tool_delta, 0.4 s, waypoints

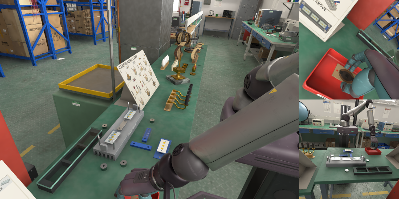R -23 493 274, -3 100 1, -97 -3 25, 32, tips 15 22 124, 24 69 126, 7 69 125, -10 43 56, -22 42 51. Base. Camera 1376, 2 49 87, 100 -4 0

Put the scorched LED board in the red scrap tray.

R499495536500500500485t501511498i499494498m500495499r500500500l500500500 B500500500
